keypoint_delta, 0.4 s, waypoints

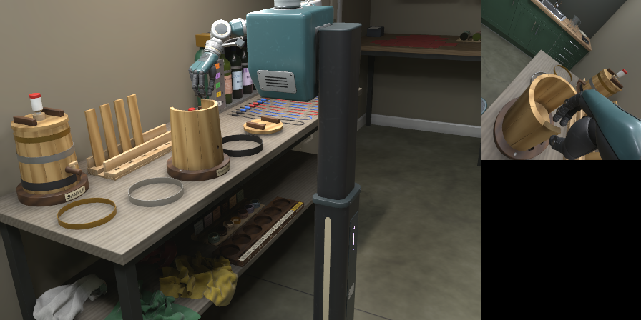R -139 427 1685, -4 100 -3, -61 -5 -79, 21, tips 15 27 125, 24 63 126, 7 63 126, -10 42 58, -22 41 52. Base. Camera 676, -2 37 93, 100 4 0

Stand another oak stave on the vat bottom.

R419488535521501493483501509t500497500i499507500m500507500r500499506l501499505 B500500500
